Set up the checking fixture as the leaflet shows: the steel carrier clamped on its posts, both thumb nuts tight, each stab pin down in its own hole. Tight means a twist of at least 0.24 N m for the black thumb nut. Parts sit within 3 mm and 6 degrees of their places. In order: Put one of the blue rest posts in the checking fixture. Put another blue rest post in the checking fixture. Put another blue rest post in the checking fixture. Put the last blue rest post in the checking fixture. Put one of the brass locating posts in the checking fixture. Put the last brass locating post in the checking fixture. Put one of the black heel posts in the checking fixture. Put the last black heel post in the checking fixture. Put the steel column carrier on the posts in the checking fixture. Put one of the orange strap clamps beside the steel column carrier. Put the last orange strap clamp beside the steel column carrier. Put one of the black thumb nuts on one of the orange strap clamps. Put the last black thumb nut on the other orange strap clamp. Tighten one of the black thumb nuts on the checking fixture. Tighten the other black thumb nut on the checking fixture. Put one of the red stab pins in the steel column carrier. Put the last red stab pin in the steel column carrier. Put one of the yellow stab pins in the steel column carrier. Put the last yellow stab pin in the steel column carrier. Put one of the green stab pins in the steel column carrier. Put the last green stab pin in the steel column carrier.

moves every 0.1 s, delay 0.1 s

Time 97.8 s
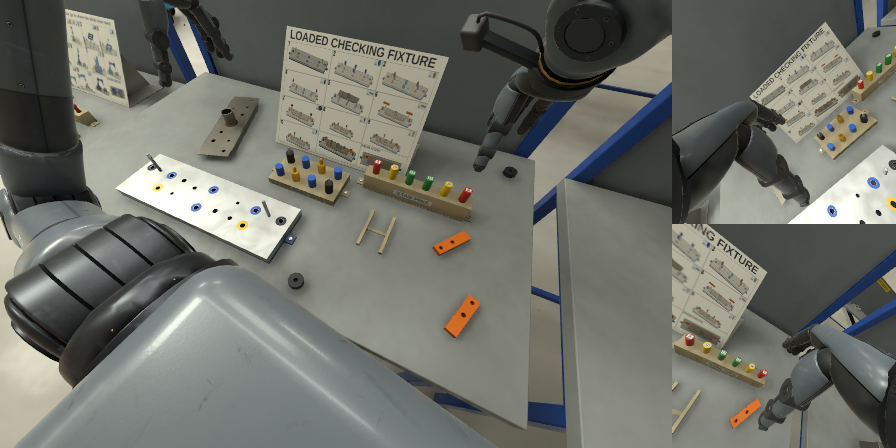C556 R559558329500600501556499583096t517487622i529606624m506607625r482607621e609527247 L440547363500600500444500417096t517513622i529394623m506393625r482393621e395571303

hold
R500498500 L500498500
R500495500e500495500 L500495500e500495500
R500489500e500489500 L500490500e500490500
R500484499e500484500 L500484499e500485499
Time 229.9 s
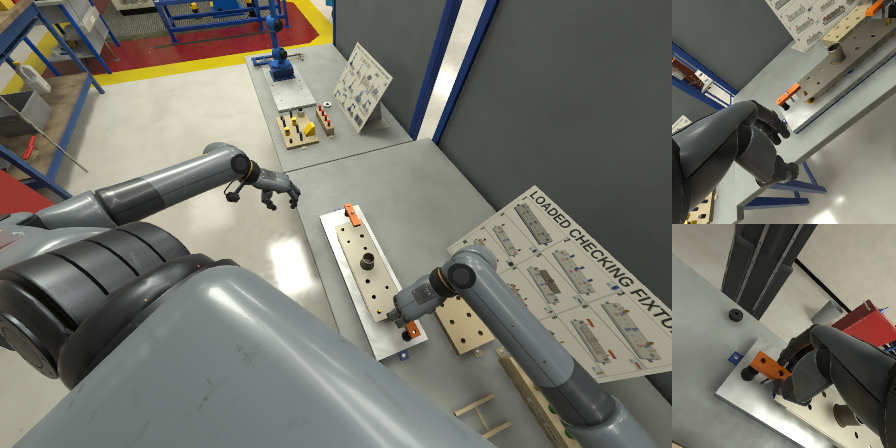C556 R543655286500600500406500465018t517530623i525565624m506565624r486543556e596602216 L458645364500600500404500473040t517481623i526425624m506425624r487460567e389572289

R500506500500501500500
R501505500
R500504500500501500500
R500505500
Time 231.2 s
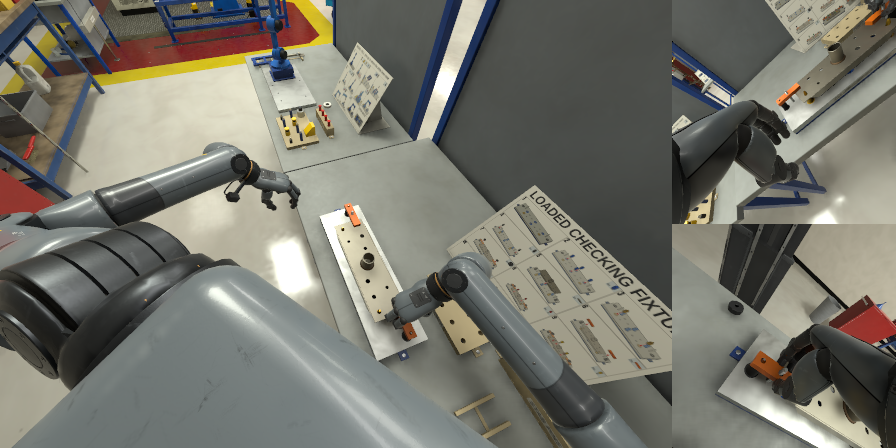C556 R543662286500600500405500468018t517530623i525565624m506565624r486543556e595603215 L458645364500600500404500473040t517481623i526425624m506425624r487460567e389572289

R501500499t500501500i500499500m500499500
Rt500499500i500501500m500501500
R501499500t500499500i500501500m500501500
R500499500t500499500i500502500m500502500
R500497500t500498500i500502500m500502500
R500489500t500491500i501508500m500508500r500499503
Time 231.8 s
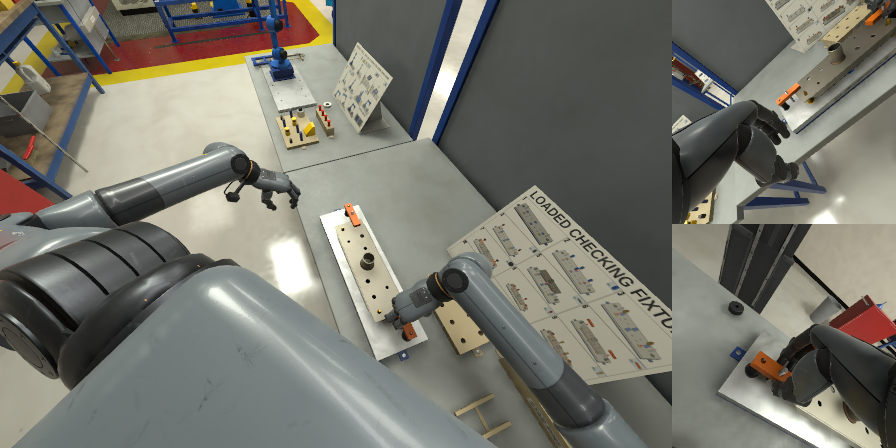C556 R543661286500600500405500468023t517528623i525567624m506567624r486543556e595603215 L458645364500600500404500473040t517481623i526425624m506425624r487460567e389572289

R502480499t500489500i501510500m500510500r500499505
R510473494500502500500r500499505
R521470488500505500500r500499505
R537477478500510500500r500499505
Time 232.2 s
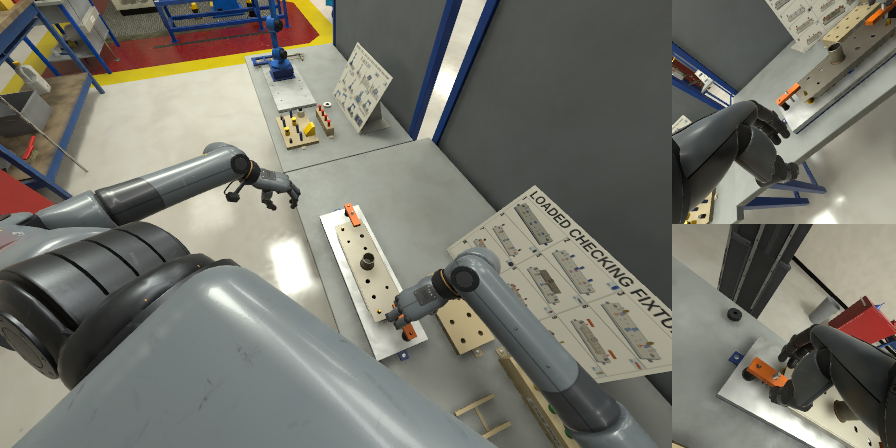C556 R545654285500600500405500469043t517518623i526577624m506577624r487542561e597601213 L458645364500600500404500473040t517481623i526425624m506425624r487460567e389572288

R550486470499517501500r500499504
R557494465499524501500t500499500e509476436
R559499464499528500500e503473434
R559501464499530500500r500500501
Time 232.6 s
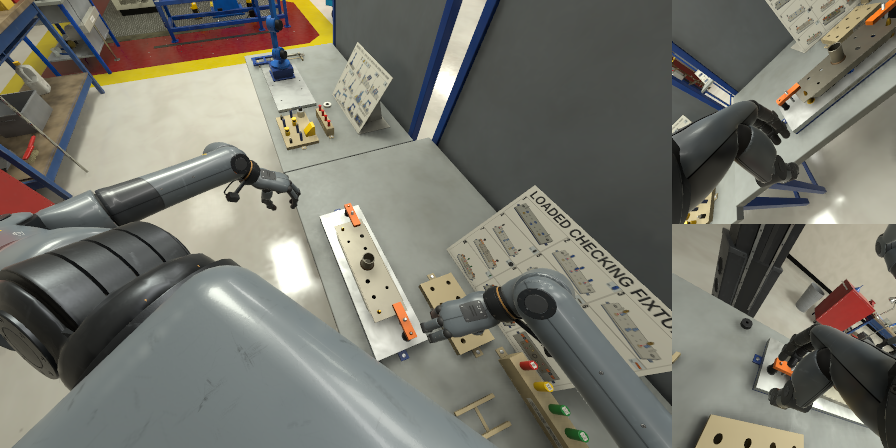C556 R564647273500600500400500492045t516516623i526578624m506578624r487540566e603593192 L458645364500600500404500473040t517481623i526425624m506425624r487460567e388572289

R558501465500531499500
R558501466500530499500
R558501465499530500500
R559501465499530500500e483477464
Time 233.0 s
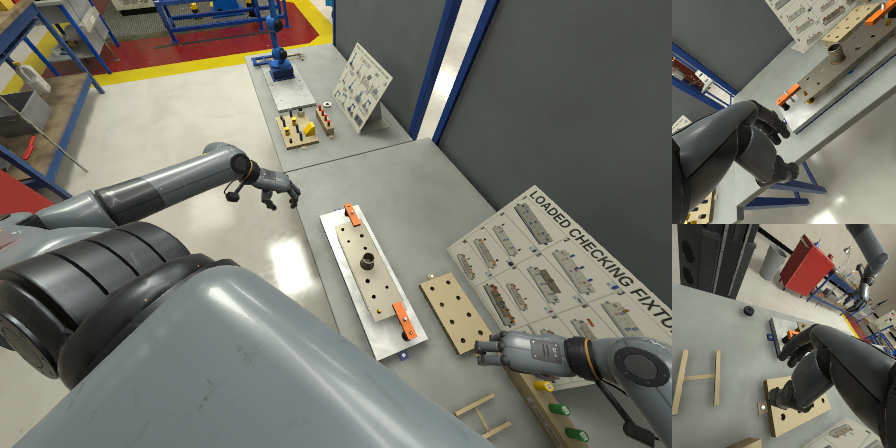C556 R589647258500600500407500537046t516516623i526578624m506578624r487540567e601578167 L458645364500600500404500473040t517481623i526425624m506425624r487460567e389572289

R559501465499530499500
R558501465499530499500
R558501466500531499500
R558501466500531499500
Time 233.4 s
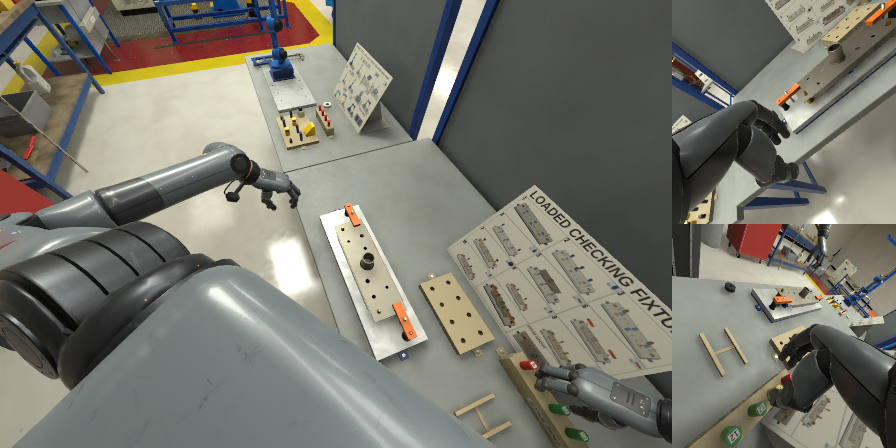C556 R614647243499600500432500574046t516516623i526578624m506578624r487540567e593570154 L458645364500600500404500473040t517481623i526425624m506425624r487460567e388572289

R558501465499530500500
R558501465499530500500e493499494
R558501466499530499500e495499496
R558501466499530499500e498500499
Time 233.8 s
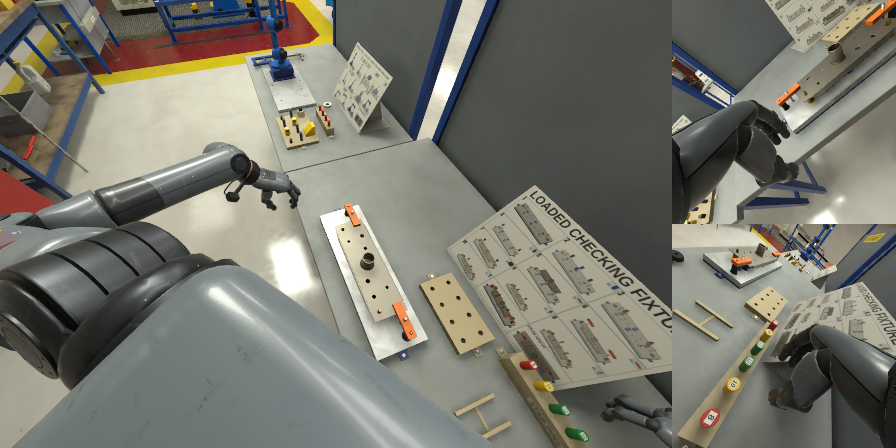C556 R639647228499600500472499596046t516516623i526578624m506578624r487540567e588570149 L458645364500600500404500473040t517481623i526425624m506425624r487460567e389572289

R558501466500531499500e502502502
R558500466500531499500e506502505
R558502466499530499500e510503509
R556510468499526499500e515508516
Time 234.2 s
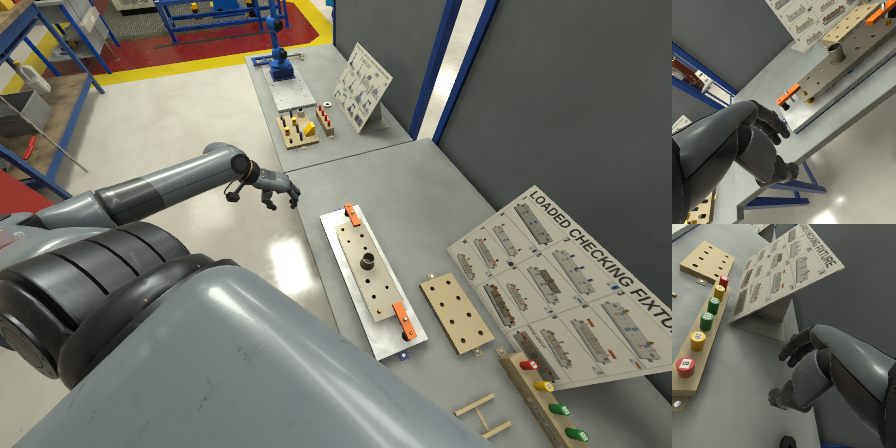C556 R667647211499600501523500597046t516516623i526578624m506578624r487540567e589571151 L458645364500600500404500473040t517481623i526425624m506425624r487460567e389572289

R551521471499522499500
R537532479499515499500
R523539487499509499500
R511534495
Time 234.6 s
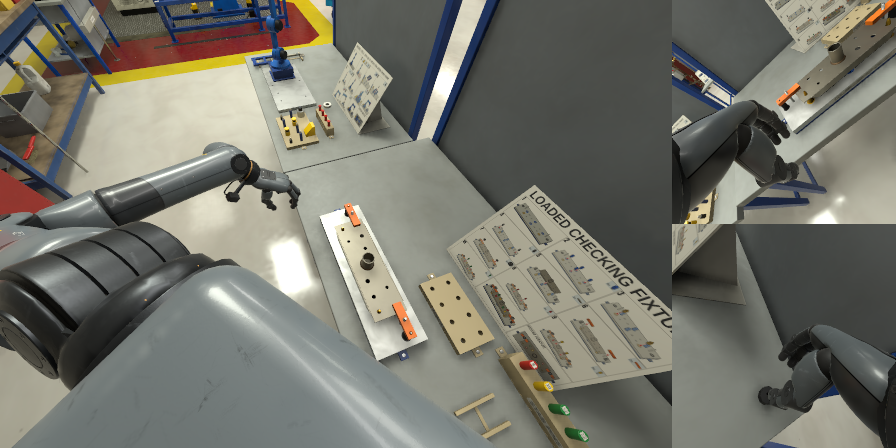C556 R684655200499600501548500588046t516516623i526578624m506578624r487540567e594576159 L458645364500600500404500473040t517481623i526425624m506425624r487460567e388572289

R503523500
R499511502
R499504501
hold
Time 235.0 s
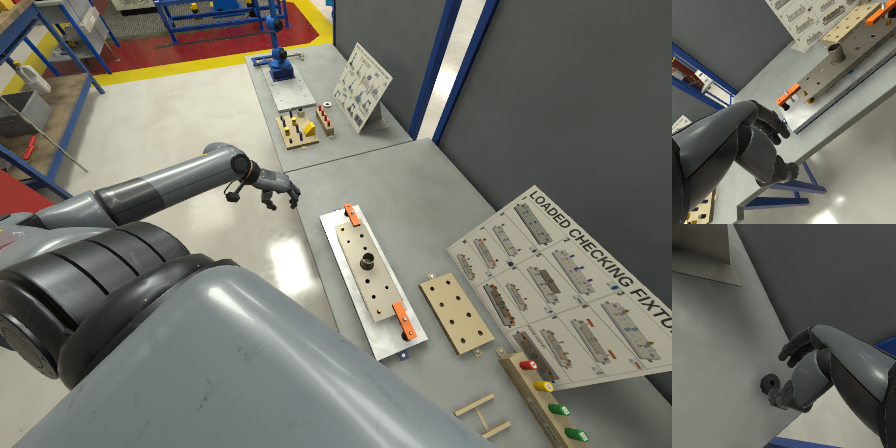C556 R687665198499600500551500586046t516516623i526578624m506578624r487540567e597583166 L458645364500600500404500473040t517481623i526425624m506425624r487460567e388572289

hold
R502505499
R503511497
R503516498
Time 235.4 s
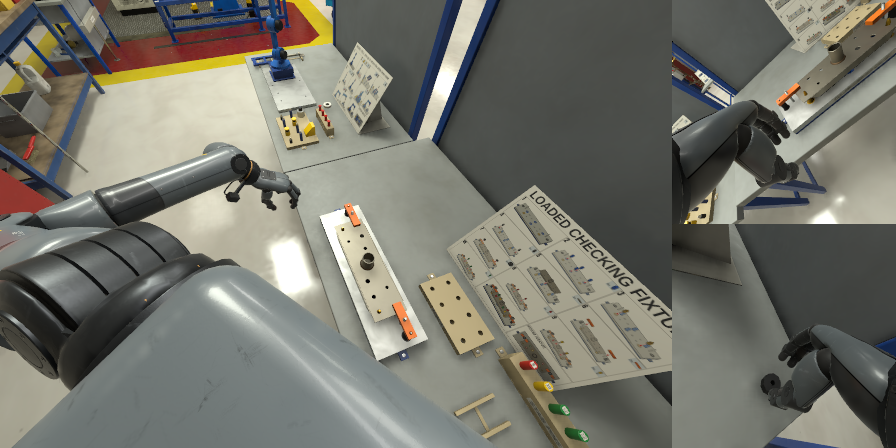C556 R688666198500600500551500586046t516516623i526578624m506578624r487540567e597583167 L458645364500600500404500473040t517481623i526425624m506425624r487460567e389572289

R502518499
R501516499
R500511499
R499506500
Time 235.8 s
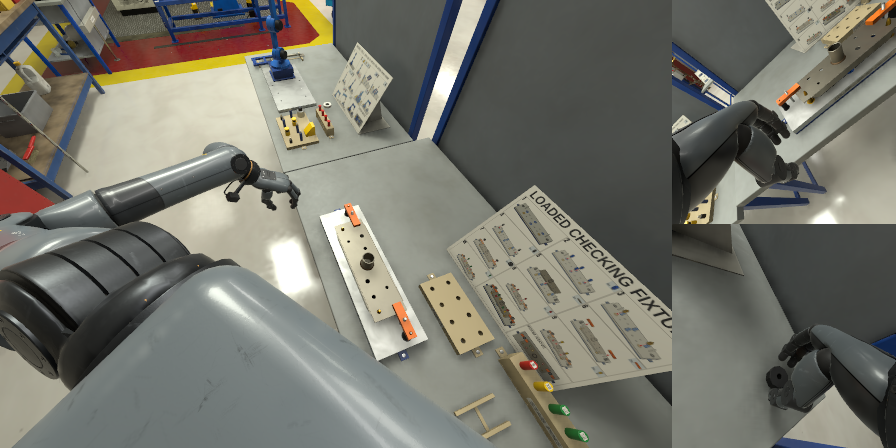C556 R688673197500600500551500586046t516516623i526578624m506578624r487540567e599587173 L458645364500600500404500473040t517481623i526425624m506425624r487460567e388572289

hold
hold
hold
Rt500505500i500495500m500495500
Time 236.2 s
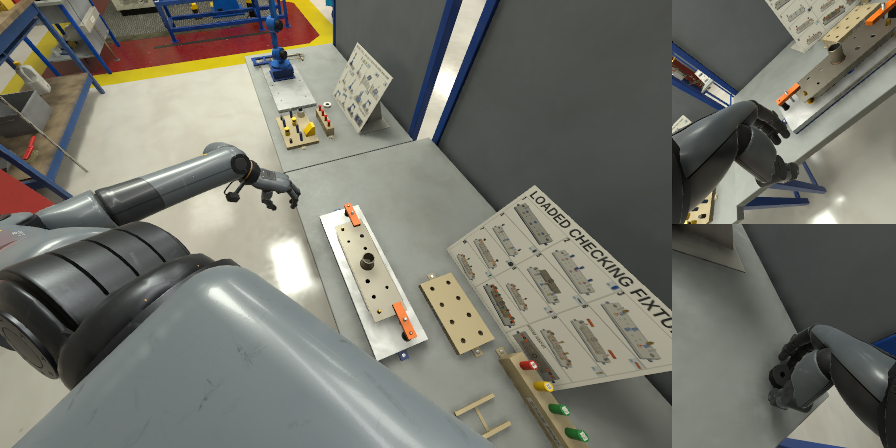C556 R688675197500600500551500586046t516516623i526578624m506578624r487540567e600587175 L458645364500600500404500473040t517481623i526425624m506425624r487460567e389572289

Rt500511500i499490500m500489500
Rt500511500i499489500m500488500
Rt500510500i499491500m500495500
Rt501496500i500501500m500495500
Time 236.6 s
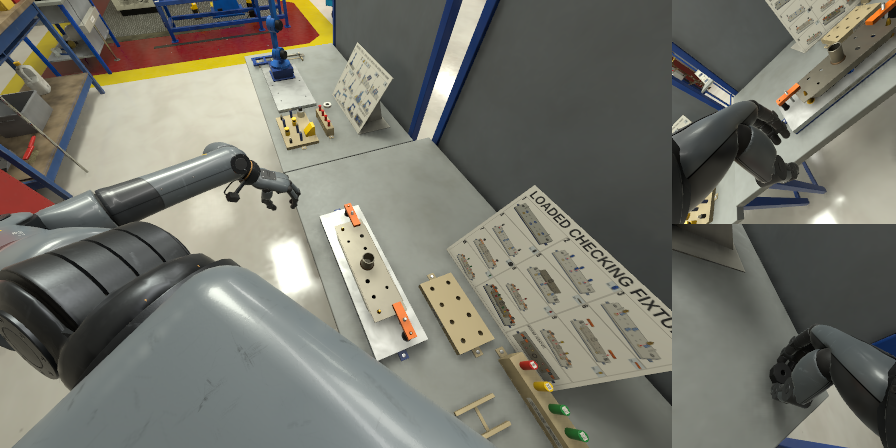C556 R688675197500600500551500586027t516524623i526569625m506567624r487540567e600587174 L458645364500600500404500473040t517481623i526425624m506425624r487460567e388572289

Rt502507499i500496499m500497499r500500499
Rt503518495i499490497m500492497r500500497
R500500500501500500500t502524493i499488497m500492496
Rt501517495i499490497m500495497r500500497
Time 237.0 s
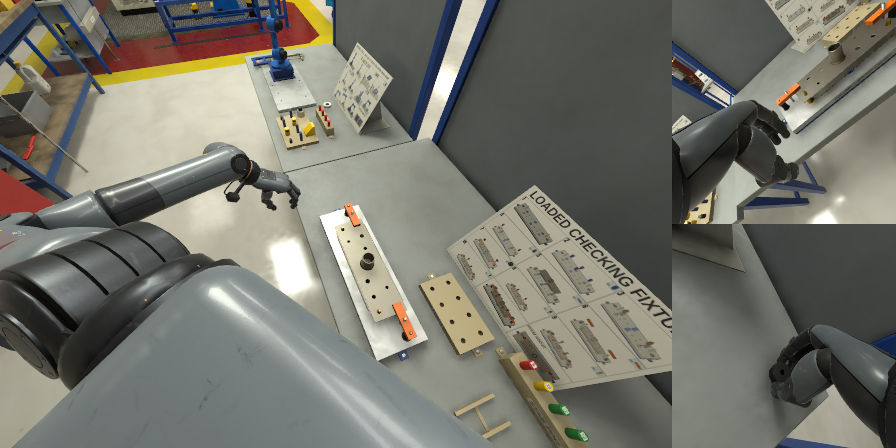C556 R688675197500600500551500586024t517526623i526569625m506564624r487541565e600587174 L458645364500600500404500473040t517481623i526425624m506425624r487460567e388572289

Rt502518495i499488497m500493497r500500497
Rm500492498r500500497
Rr500500497
hold
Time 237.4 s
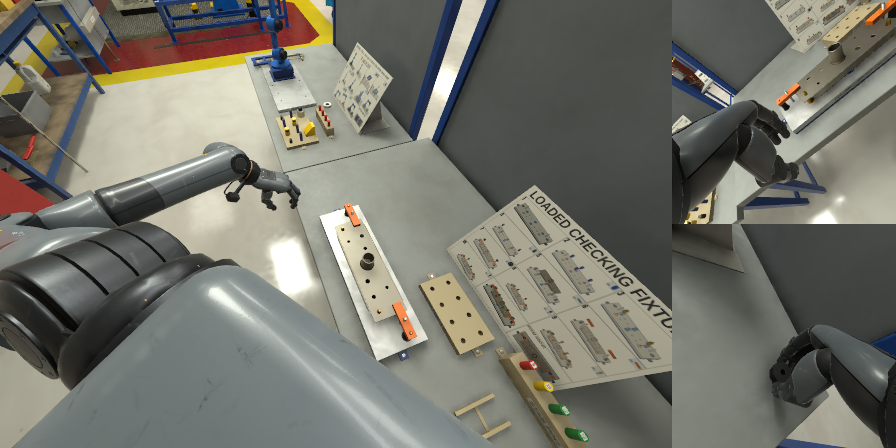C556 R688675197500600501551500586024t516527623i525568624m506564624r487541561e600587175 L458645364500600500404500473040t517481623i526425624m506425624r487460567e389572289

R500495500r500501497
R500485500
R498471501500499500500
R492457505500496500500r500501498e491476465
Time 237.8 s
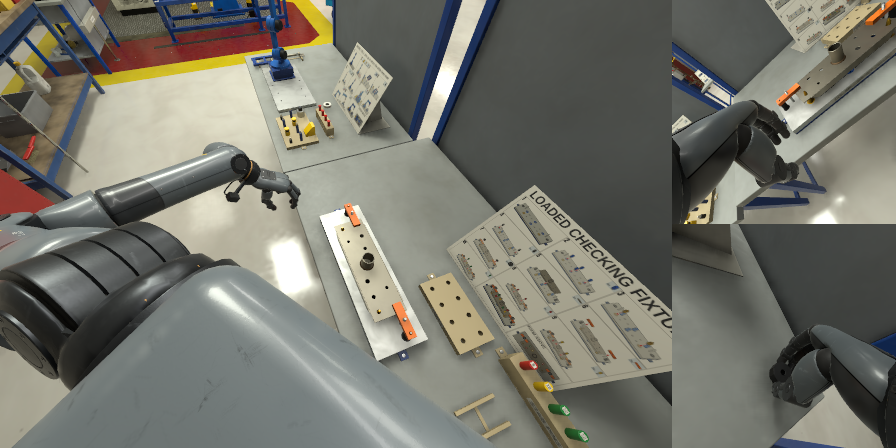C556 R688671197500600500551500586024t516526623i525568625m506564624r487541558e599586172 L458645364500600500404500473040t517481623i526425624m506425624r487460567e388572289

R480453512500491500500t503519495i499487497m500492497
R464460522500485500500t503522493i499486496m500491496r500501499
R452472529500480501500t504525492i499485496m500489496
R446485533501476501500t504526491i499484495
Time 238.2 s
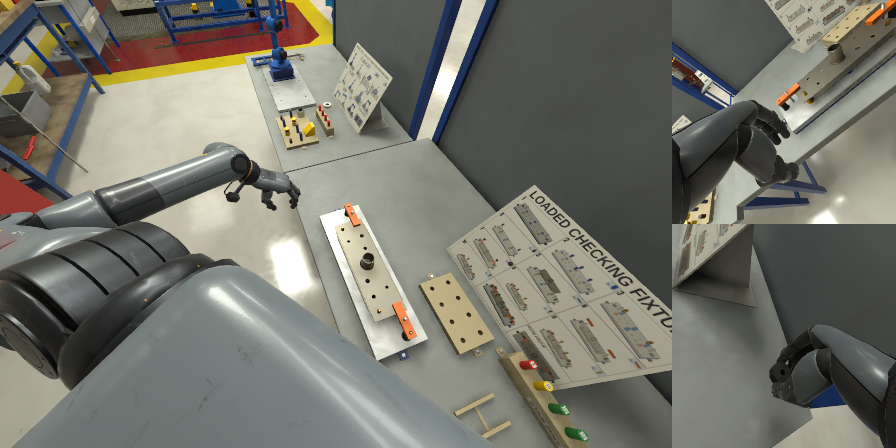C556 R677653204501600500536500593023t516526623i525568625m506564624r486543556e593576157 L458645364500600500404500473040t517481623i526425624m506425624r487460567e389572289

R444494534501474501500e488492486
R443498534501474501500t504525492e492493490
R443498534500474501500e495494494
R442497534500474501500t504524493i499486496m500490496e498496497
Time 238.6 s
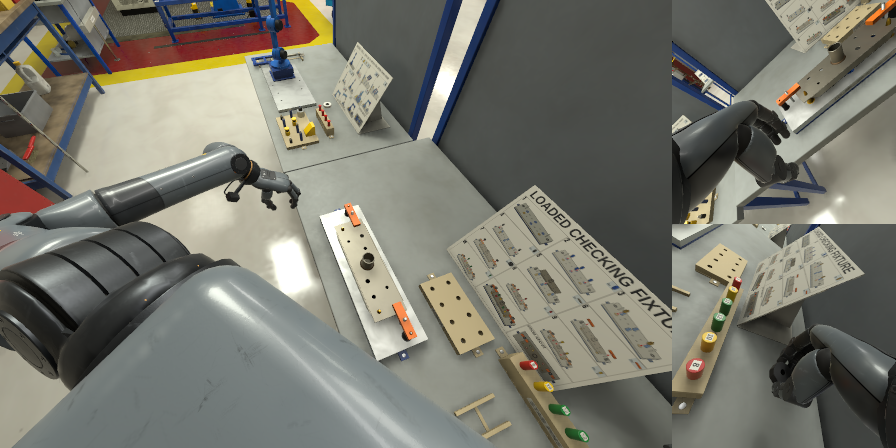C556 R653650219500600500500500600023t516527623i525568625m506564624r486543556e587571149 L458645364500600500404500473040t517481623i526425624m506425624r487460567e388572289

R442497535500474501500e501498500
R443497535501474501500t504522493m500491496e505499503
R443498535501474501500e508499506
R443498534500474501500t504521493i499487496m500492496e512500510
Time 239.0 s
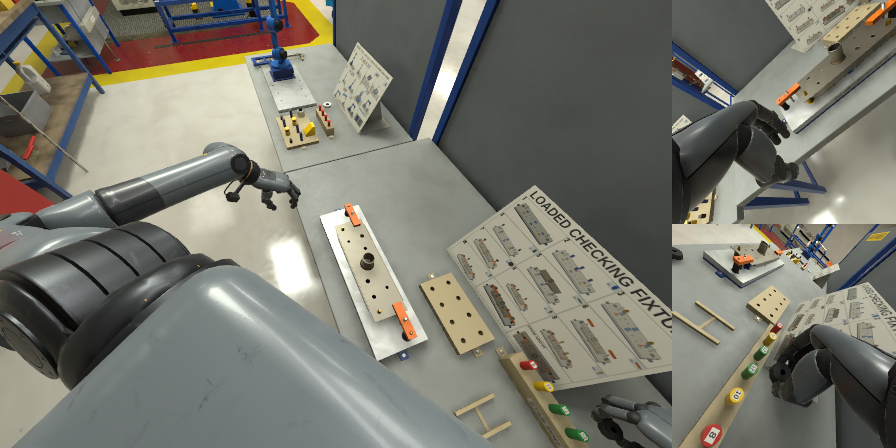C556 R629649233500600500462501593023t516526623i525568625m506564624r486543556e588569149 L458645364500600500404500473040t517481623i526425624m506425624r487460567e389572289

R444497534500474501500m500492497e515502514
R444497534501474501500t503522493e517506518
R443497535501474501500
R443497535501474500500t503523492i499486496m500491496
